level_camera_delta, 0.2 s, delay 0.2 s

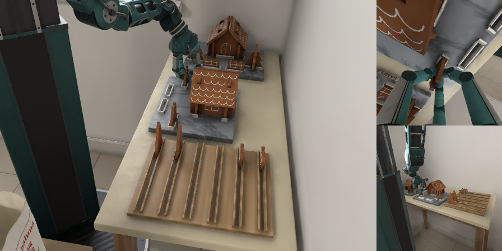R 15 605 1044, 7 100 -1, -99 7 16, 4, tips 0 -15 153, 7 4 150, -7 4 150. Base. Camera 658, 3 62 78, 100 -5 0

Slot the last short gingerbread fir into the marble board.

R500500499500500500503t500499500i501501500m499501500 B500500500
